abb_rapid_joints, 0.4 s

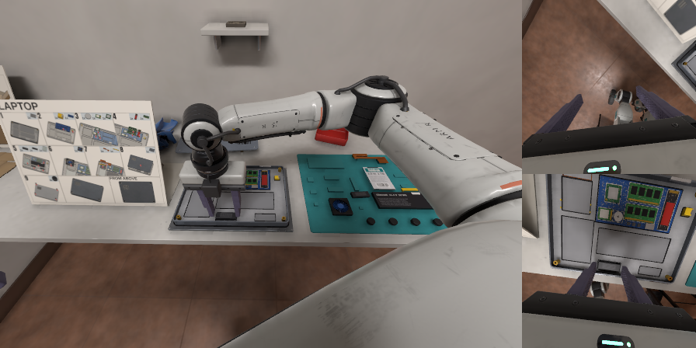R joints 88 22 -91 102 -92 88 104, 419 -49 851, 0 0 -100, -42 -91 0, 59. L joints 109 79 -84 126 -72 108 -106, 320 340 998, 0 0 -100, 42 -91 0, 128. Torso joints 305. Base. Head -24 47. Camera 143 -32 1274, 62 -28 -73, -41 -91 0
T_ROB_R: MoveAbsJ [87.8,22.3,-91.1,101.6,-92.5,88.4,104.3], vmax, fine, tool0;
T_ROB_R: g_MoveTo 59.2;
T_ROB_L: MoveAbsJ [109.4,79.4,-83.8,125.8,-71.8,108.1,-105.8], vmax, fine, tool0;
T_ROB_L: g_MoveTo 128.0;
Set_torso [305.4];
Set_base [0.0,0.0,0.0];
Set_head [-24.1,46.9];

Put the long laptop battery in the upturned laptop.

T_ROB_R: MoveAbsJ [88.6,26.0,-90.4,105.2,-91.5,89.3,102.2], vmax, fine, tool0;
T_ROB_R: g_MoveTo 72.2;
T_ROB_L: MoveAbsJ [109.5,79.3,-83.8,125.9,-71.7,108.2,-105.5], vmax, fine, tool0;
Set_base [-0.1,-0.1,0.0];
